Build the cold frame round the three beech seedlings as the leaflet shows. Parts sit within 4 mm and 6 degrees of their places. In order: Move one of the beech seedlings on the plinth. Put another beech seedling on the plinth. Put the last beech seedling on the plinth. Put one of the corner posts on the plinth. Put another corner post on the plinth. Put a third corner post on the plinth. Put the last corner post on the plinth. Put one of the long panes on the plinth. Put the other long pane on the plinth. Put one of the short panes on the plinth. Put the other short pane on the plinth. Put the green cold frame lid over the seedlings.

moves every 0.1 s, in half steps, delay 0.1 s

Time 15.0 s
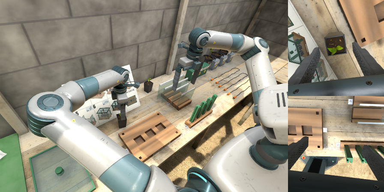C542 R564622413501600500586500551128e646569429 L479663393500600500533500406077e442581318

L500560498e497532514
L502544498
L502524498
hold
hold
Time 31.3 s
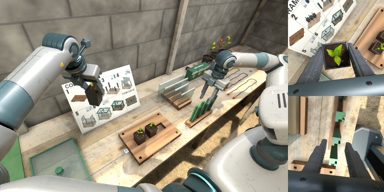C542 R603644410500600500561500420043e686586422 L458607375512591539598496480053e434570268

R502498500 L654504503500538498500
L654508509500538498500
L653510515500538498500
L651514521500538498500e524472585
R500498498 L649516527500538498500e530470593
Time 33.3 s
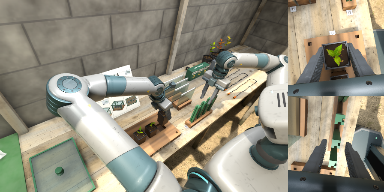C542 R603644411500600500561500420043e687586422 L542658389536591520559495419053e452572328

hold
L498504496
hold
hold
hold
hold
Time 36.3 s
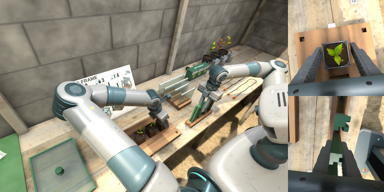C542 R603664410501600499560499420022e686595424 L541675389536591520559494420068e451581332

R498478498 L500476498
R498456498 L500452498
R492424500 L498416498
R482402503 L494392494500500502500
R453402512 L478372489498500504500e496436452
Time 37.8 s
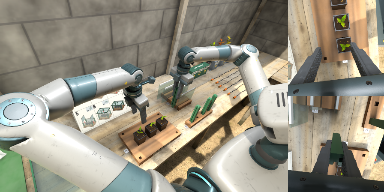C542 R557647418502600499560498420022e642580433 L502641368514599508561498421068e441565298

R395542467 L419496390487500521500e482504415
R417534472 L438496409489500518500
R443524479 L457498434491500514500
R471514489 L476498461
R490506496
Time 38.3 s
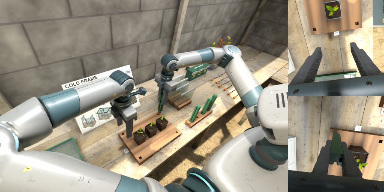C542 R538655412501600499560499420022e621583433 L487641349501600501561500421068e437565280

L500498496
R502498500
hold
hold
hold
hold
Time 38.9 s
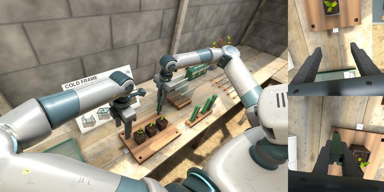C542 R537655412501600499560499420022e619583433 L486641347500600500561500421068e437566279

R506498500 L506498500
hold
R506498500
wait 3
R502508498502498502500
R502518496
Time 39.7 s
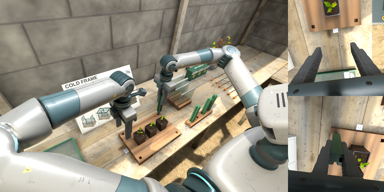C542 R537655412501600499560499420022e619583433 L487641348500600500561500421068e437565279

R502528496
R502530496
R502534498
R502534500
R502524500
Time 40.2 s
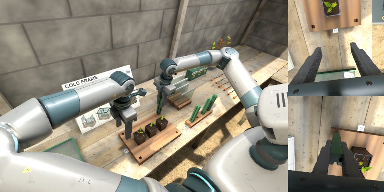C542 R537661412500600500561500420022e619586434 L487641348500600500561500421068e437565279

hold
hold
R502502498500500500518
hold
hold
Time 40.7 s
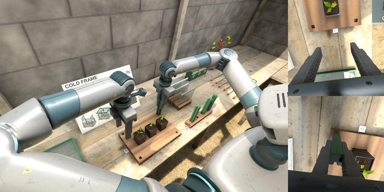C542 R537663412500600500561500420026e619588434 L487641348500600500561500421068e437565279

hold
R502494498
R504476500
R504454500 L506498500
R502424500 L522500507
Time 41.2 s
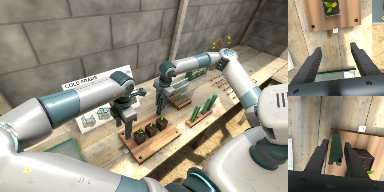C542 R537663412500600500561500420040e619588434 L487641348500600500561500421068e437565279

R504402500 L543500518500500500497
R514390507e517440485 L574500536e530464580
R533392518 L600500551500500500497e547454606
R564418539 L619502560e562450627
R593448558 L629502564e572456634
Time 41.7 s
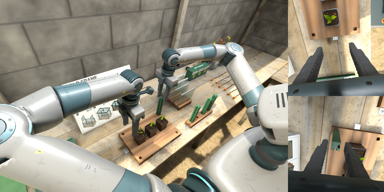C542 R539644413500600500561500420040e622578432 L496641353500600500561500421062e441560290

R615478571 L631502566e580462634
R623494576 L633502566500500500495e586468630
R624502578 L631504564e592474626
R622504578 L631504564e598480621
R622504578 L629502564e601484611
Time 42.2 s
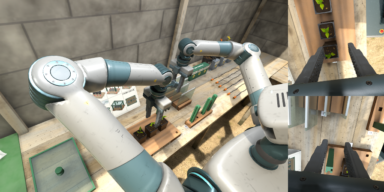C542 R560638427500600500561500420040e645578433 L523642367499600499561500421057e459551318

R622504578 L631502564502500498495e605490603
R622504578 L629502562e608496597
R622504578 L629504562e610502591
R620504578 L629504564e612508585
R621504576 L629504564502502498495e614514579
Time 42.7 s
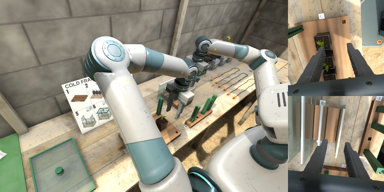C542 R586639444499600499561500420040e669585429 L551643380499600499561500421052e482548340

R615502573 L627502564e617518574
R607502567 L627502564
R586500554 L621502560
R562500539 L614502555502500498497
R535498520 L590502544
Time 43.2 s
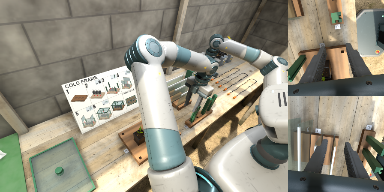C542 R610641460499600499561500420040e685590424 L578644394499600499561500420047e507552355

R514498507 L565500531
L533500516
L514498505
hold
hold
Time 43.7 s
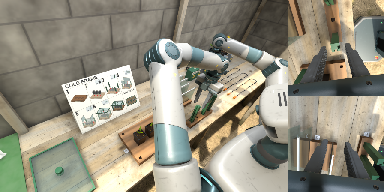C542 R614641463500600500561500420040e687591423 L591644401500600500561500420044e519555360

hold
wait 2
R496496496 L496498496
hold
L496498496
hold
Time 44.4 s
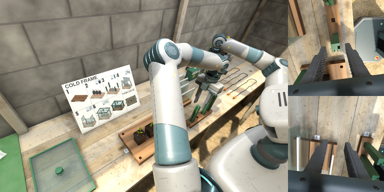C542 R614641462500600500561500420040e687591423 L591644401500600500560500420044e519555360

R498498496
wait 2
L498512498
L498528498500500502500
L498552498
L500566498
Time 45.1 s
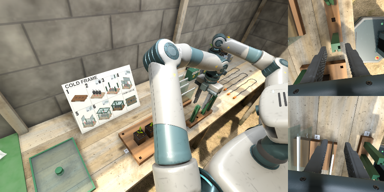C542 R614641462500600500561500420040e687591423 L591646401500600500561500420044e519556361

L500574498e509534520
L498574496e509534520
L498560496e507530516
L500542496e505524512
L500524496e504516508
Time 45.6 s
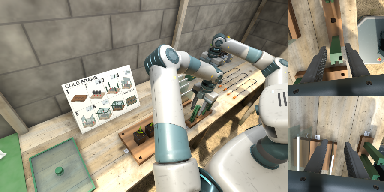C542 R614641462500600500561500420040e687591423 L590660401499600500560500420044e520562364

hold
hold
L498498498500500500460
L498498498500500500460
L500498498500500500473
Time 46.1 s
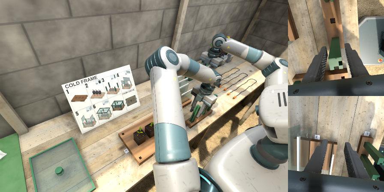C542 R614641462500600500561500420040e687591423 L591664401499600500560500420042e521563365

hold
hold
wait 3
L498476496
L496454496
L490418496500496500500
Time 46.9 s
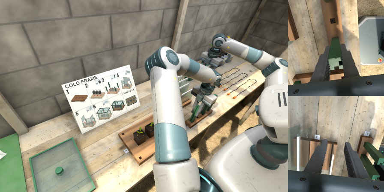C542 R614641462500600500561500420040e687591423 L591663401499600500560500420022e521563365

L478396491500490500500
L453390484500480500500
L423400474500468500500
L399418469500458500500e419440438
L388432465500454500500e413444432
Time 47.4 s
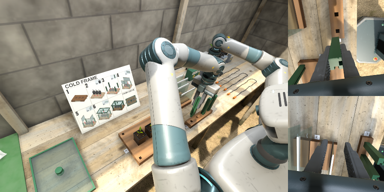C542 R614641462500600500561500420040e687591423 L584644400499600500568501427022e514553358

L384442465498452500500e415450430
L382446462498452500500
L382448464498450500500
L382452464500450502500
L382460464500450502500
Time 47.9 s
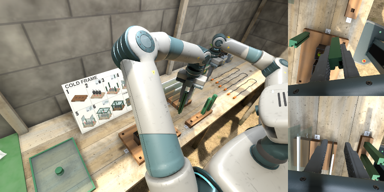C542 R614641462500600500561500420040e687591423 L560632393500600500589500454022e495542342

L382466464500450502500
L384474463500452500500e432484423
L382478462500452500500e436486423
L382486462500452500500e439492425
L382492464500450502500
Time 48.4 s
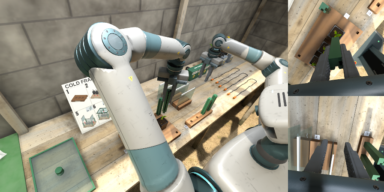C542 R614641462500600500561500420040e687591423 L536625386500600500599500488022e479537325

L384500465498450502500
L384506465500450502500
L382512464500452500500
L382518464500452500500e447514433
L382528464500452500500e449522440
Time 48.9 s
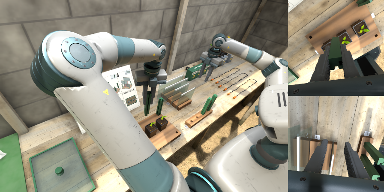C542 R614641462500600500561500420040e687591423 L511625379500600500597500524022e466538309

L386542465500452502500e436544449
L397566467500456502500e421572466
L411590472500462502500e419588482
L435610481500474500500e428594501
L461614486500484500500e443590513
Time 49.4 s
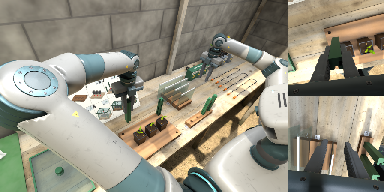C542 R614641462500600500561500420040e687591423 L490634373500600500585500552022e452548298

L482594493e463570520
L494568494
L500536498
hold
hold
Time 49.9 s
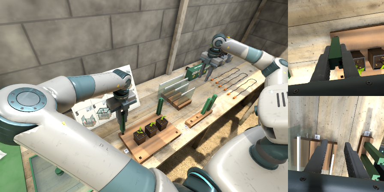C542 R614641462500600500561500420040e687591423 L483655371500600500580500560022e444561300

hold
L500508498
L500518498498498500500
L500526496
L500530498
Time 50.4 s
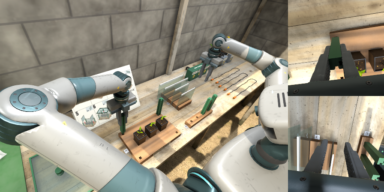C542 R614641462500600500561500420040e687591423 L483657371500600499579500561022e443562301

L500532498
L500534496e487530511
L500524496
hold
hold
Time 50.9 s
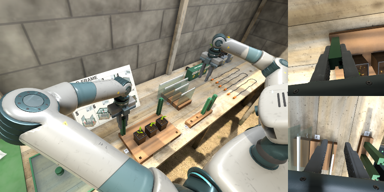C542 R614641462500600500561500420040e687591423 L483663371500600499579501561022e442566303

hold
R501500478 L500502498500500500518
R500500454500500500503 L498498498
R502502416 L500480498
R503504388 L500454496
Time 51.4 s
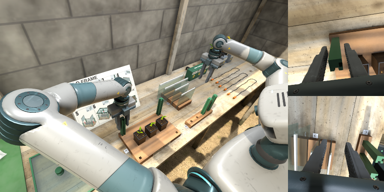C542 R614641458500600500561500420043e688592423 L483664371500600499579501561040e442566303

R504506366e537502478 L500424496
R505508358e533498478 L498402496
R505508360 L485394487
R504508370 L469402475500500500504
R503506394 L440444453
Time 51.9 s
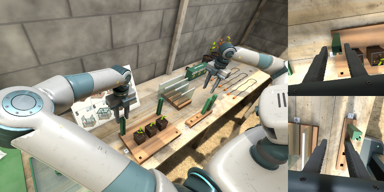C542 R614643434500600501561501420043e696592418 L483649371500600499579500561040e443561298

R502504422 L417492434e466526412
R500500454 L400532419e457548402
L396548415500502500504e453568398
L396554415e455582396
L396556415500500502503e457600398
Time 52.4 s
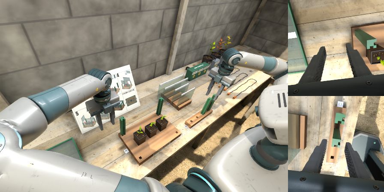C542 R615644419500600500561500420043e698592416 L464647357501600500579500561048e436566280

L396556415500500502500
L396554415
L396554417
L396554417500500502504e492586408
L396556417e498582412
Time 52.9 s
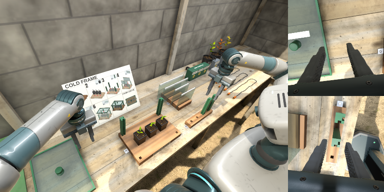C542 R615644419500600500561500420043e698592416 L442659339501600500580500561055e430585257

L396554417e504574418
L400552419e509558426
L407548426500500502503e511548440
L427538441e510536454
L448526458e507522470
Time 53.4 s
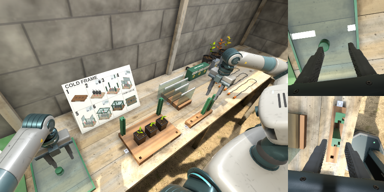C542 R615644419500600500561500420043e698592416 L421670323500600500580500561058e431600240

L473514475
hold
L498500496
hold
hold
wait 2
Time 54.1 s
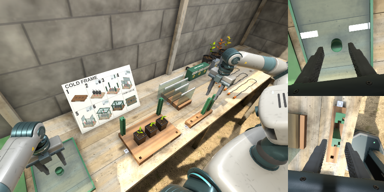C542 R615644419500600500561500420043e698592416 L415673319500600500580500561058e432604235

R504500500 L504498500
hold
hold
R502500498 L504496500
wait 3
R502512498500502500500
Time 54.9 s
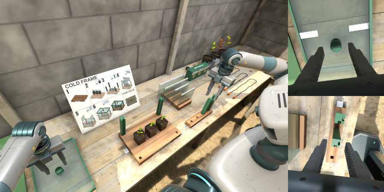C542 R615644419500600500561500420043e698592416 L416673319500600500580500561058e432603235

R502528500
R502552500
R502568500
R502576498
R502574498
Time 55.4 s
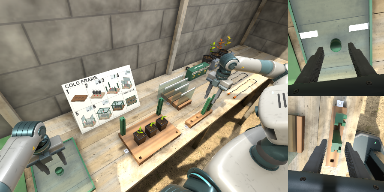C542 R615653419501600500560499420043e699595417 L416673319500600500580500561058e432603235

R502562498e504518500
R502544498502500500500
R502524498
hold
hold
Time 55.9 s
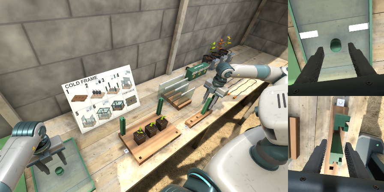C542 R615664419501600500560500420043e700599417 L416673319500600500580500561058e432604235

R502500500500500500460
R502498500500500500460
R502498500500500500474
hold
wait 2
R502478498
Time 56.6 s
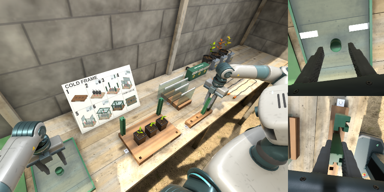C542 R615664419501600500560500420022e700599417 L416673319500600500580500561058e432604235

R500452498
R494416494500506500500
R487396485500514500500
R471408473500526500500
R458436462500538500500e451448522
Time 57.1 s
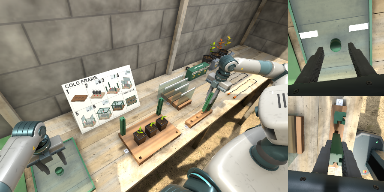C542 R614650418500600500556500417022e698595417 L416673319500600500580500561058e432604235

R448466456498546500500e441450525
R444480453498550500500
R442488451498550502500
R442490451500550502500
R442490451500550502500 L502498498
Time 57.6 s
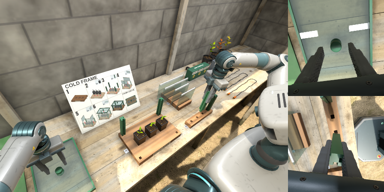C542 R602644409501600500526500403022e687585422 L416673319500600500580500561058e432603235

R444492451500552500500
R444496451498552500500e427458517
R444502451500552502500e425458513
R444506451500550502500e425462513
R444512451500550502500e421466512
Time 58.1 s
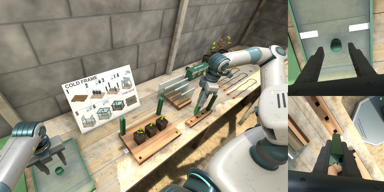C542 R590643400501600500489500401022e672576426 L416673319500600500580500561058e432604235

R444518453498550502500e417472510
R444524453498550502500e416474508
R444526453500550502500
R444528453500552500500
R444528451500552500500
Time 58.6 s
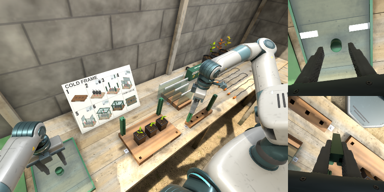C542 R577648390501600500454500411022e654569428 L416673319500600500580500561058e432604235

R444530451500552502500
R446528453500548502500
R452526458500544502500
R462520466498536502500
R473514477500526502500e452490492
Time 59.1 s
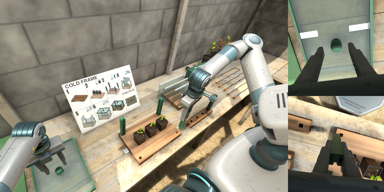C542 R566654380501600500426501432022e635565428 L416673319500600500580500561058e432604235

R487506487500516502500
hold
hold
hold
hold
hold
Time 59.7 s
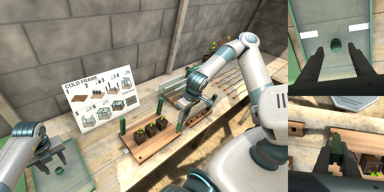C542 R563655378500600500420500440022e629564427 L416673319500600500580500561058e432604235

R502510498498500498500
R502520500
R502528500
R502528500
R502532498
R502532498
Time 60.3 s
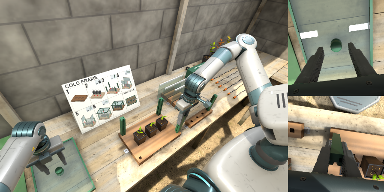C542 R563659379501600499420500440022e627567428 L416673319500600500580500561058e432604235

R502524498
hold
hold
hold
R502504500500500500518
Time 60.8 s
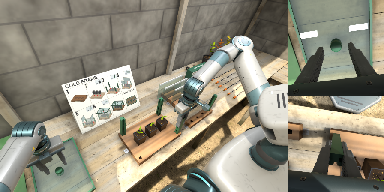C542 R563663378501600500420501440022e625569429 L416673319500600500580500561058e432604235

hold
hold
hold
R504486498
R504468498
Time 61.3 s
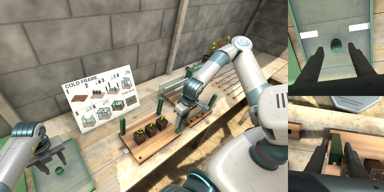C542 R563664378501600500420501440040e625569429 L416673319500600500580500561058e432604235

R504442498
R502418498e527454481
R504400502e535446476
R510390504e543446474
R527396517e563460479
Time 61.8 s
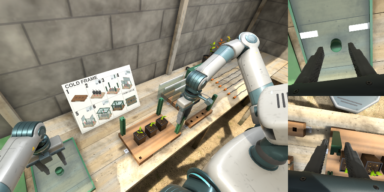C542 R563652378501600500420501440040e629562426 L416673319500600500580500561058e432604235

R550410536e589480488
R575438556e612506497
R595470571e630530504
R606498579500500500503e636550504
R610512583e638562500
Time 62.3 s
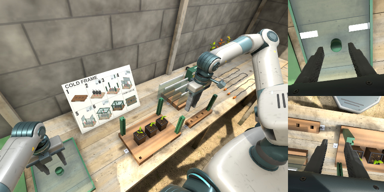C542 R573635386501600499420500440040e649559423 L416673319500600500580500561058e432603235

R610518583e637568492
R610518583e633570484
R610518583e625574478
R610518583e622572470
R610518585e614572465
